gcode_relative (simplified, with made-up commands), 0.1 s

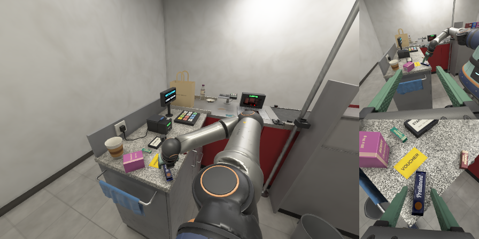R 301 -459 52, 33 -36 -87, -75 -66 0, 54. L 427 90 312, -14 -98 -17, -99 14 -2, 80. Camera 75 -85 528, 34 -82 -45, -92 -38 0

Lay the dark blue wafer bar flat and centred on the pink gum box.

T1 G91 G1 X0.0 Y0.2 Z-1.9
